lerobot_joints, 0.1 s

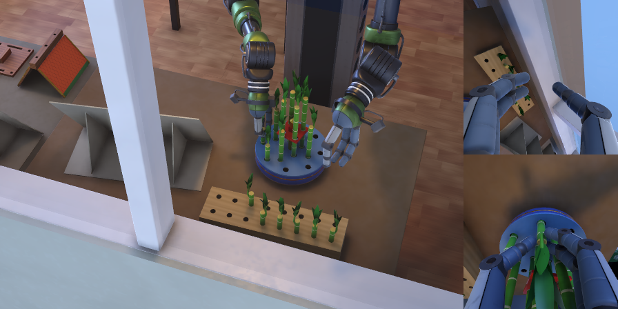R joints -31 -7 113 -9 -67 -155, 427 -12 120, -3 12 -99, -99 -16 1, 10, tips 0 -15 145, 12 14 146, -12 11 147. L joints 10 20 115 27 -67 153, 683 257 388, 54 -7 -84, 78 -33 53, 34, tips 0 26 145, 12 -24 146, -12 -25 147. Torso joints 682. Base. Camera 1700 464 1602, -59 -27 -76, -39 92 -2
{"right_j1.pos": -31.1, "right_j2.pos": -7.4, "right_j3.pos": 113.1, "right_j4.pos": -9.1, "right_j5.pos": -66.6, "right_j6.pos": -155.1, "right_grip.pos": 8, "right_thumb_x.pos": 0.0, "right_thumb_y.pos": -14.8, "right_thumb_z.pos": 145.2, "right_index_x.pos": 11.5, "right_index_y.pos": 13.8, "right_index_z.pos": 146.4, "right_middle_x.pos": -11.5, "right_middle_y.pos": 10.5, "right_middle_z.pos": 146.7, "left_j1.pos": 9.9, "left_j2.pos": 19.9, "left_j3.pos": 115.1, "left_j4.pos": 27.1, "left_j5.pos": -67.0, "left_j6.pos": 152.7, "left_grip.pos": 27, "left_thumb_x.pos": 0.0, "left_thumb_y.pos": 26.0, "left_thumb_z.pos": 145.5, "left_index_x.pos": 11.5, "left_index_y.pos": -24.5, "left_index_z.pos": 146.2, "left_middle_x.pos": -11.5, "left_middle_y.pos": -25.1, "left_middle_z.pos": 146.5, "t1.pos": 681.7, "forward.pos": 0.0, "left.pos": 0.0, "turn_left.pos": 0.0}

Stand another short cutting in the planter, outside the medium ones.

{"right_j1.pos": -31.1, "right_j2.pos": -7.4, "right_j3.pos": 113.1, "right_j4.pos": -9.1, "right_j5.pos": -66.6, "right_j6.pos": -155.1, "right_grip.pos": 15, "right_thumb_x.pos": 0.0, "right_thumb_y.pos": -18.5, "right_thumb_z.pos": 145.2, "right_index_x.pos": 11.5, "right_index_y.pos": 17.6, "right_index_z.pos": 146.5, "right_middle_x.pos": -11.5, "right_middle_y.pos": 18.5, "right_middle_z.pos": 146.7, "left_j1.pos": 9.9, "left_j2.pos": 19.9, "left_j3.pos": 115.1, "left_j4.pos": 27.1, "left_j5.pos": -67.0, "left_j6.pos": 152.8, "left_grip.pos": 27, "left_thumb_x.pos": 0.0, "left_thumb_y.pos": 26.1, "left_thumb_z.pos": 145.4, "left_index_x.pos": 11.5, "left_index_y.pos": -24.6, "left_index_z.pos": 146.1, "left_middle_x.pos": -11.5, "left_middle_y.pos": -25.2, "left_middle_z.pos": 146.5, "t1.pos": 681.7, "forward.pos": 0.1, "left.pos": 0.0, "turn_left.pos": 0.0}
